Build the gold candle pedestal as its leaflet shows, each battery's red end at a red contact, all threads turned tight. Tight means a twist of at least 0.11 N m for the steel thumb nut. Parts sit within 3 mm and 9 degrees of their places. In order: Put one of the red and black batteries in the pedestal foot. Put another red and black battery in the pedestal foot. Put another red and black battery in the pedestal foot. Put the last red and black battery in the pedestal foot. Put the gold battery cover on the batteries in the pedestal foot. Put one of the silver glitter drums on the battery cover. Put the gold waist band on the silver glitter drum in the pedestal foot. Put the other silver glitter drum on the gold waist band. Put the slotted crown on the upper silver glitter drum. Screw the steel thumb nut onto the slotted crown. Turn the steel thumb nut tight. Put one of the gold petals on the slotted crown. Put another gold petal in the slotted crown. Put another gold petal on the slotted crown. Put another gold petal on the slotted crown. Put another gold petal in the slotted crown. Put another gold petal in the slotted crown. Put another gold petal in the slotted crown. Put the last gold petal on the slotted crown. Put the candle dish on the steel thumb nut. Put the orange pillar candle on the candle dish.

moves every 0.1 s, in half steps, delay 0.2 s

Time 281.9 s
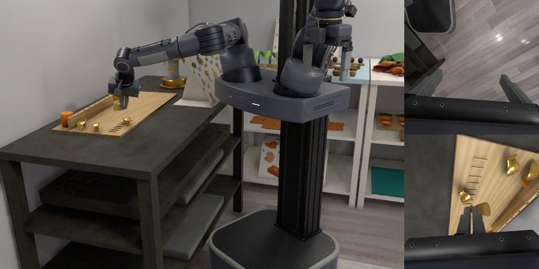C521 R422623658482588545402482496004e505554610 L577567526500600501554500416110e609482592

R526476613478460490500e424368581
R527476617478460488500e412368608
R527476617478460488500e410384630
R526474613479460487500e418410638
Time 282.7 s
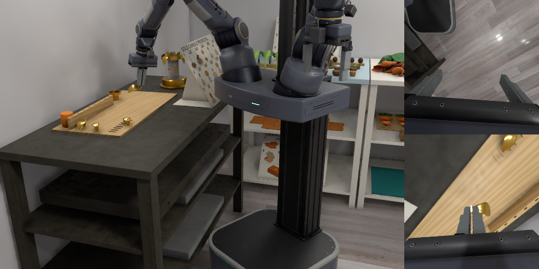C521 R433613705483599502416487447004e478508649 L577567526500600500554500416110e609482592

R532472618485460479500
R533474615487460479500e456520601
R534472617489460478500e458530594
R534472617489462478500e461538593
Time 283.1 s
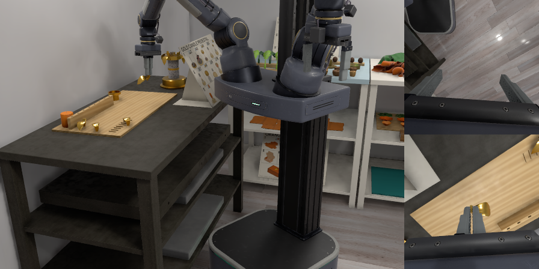C521 R439608729499599488433490427004e468505675 L576567526500600500554500416110e609482592

R534472619491462478500e467544591
R537474621492460475500e470550588
R535472621494460475500e476552587
R536472625497460476500e481556587
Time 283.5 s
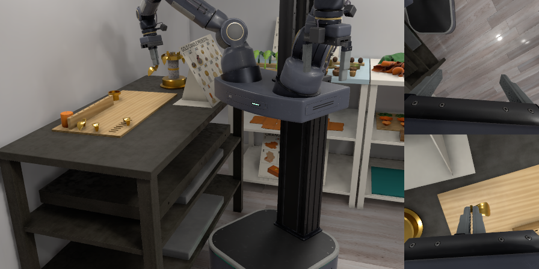C521 R446602754519597483455493411004e460512694 L576567526500600500554500416110e609482592

R535472623499460475500e488558583
R536472625499460475500e494560583
R533476624501460475500
R532484620503462476500
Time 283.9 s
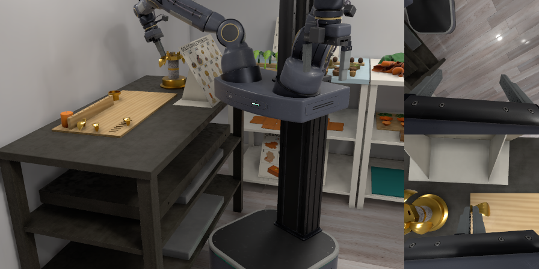C521 R453597779541590489481496402004e456524712 L576567526500600500554500416110e609482592

R529494608506464479500
R523502589505470484500
R517508562505478488500
R510510541504486493500
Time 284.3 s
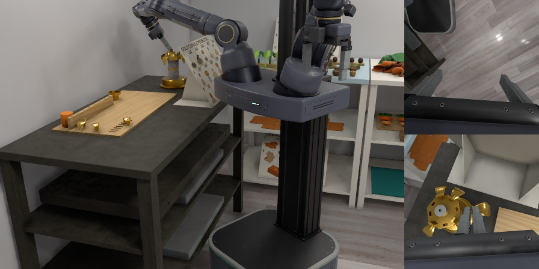C521 R459594805558582504509499400004e457538731 L576567526500600500554500416110e609482592

R506506519503492497500
hold
hold
hold
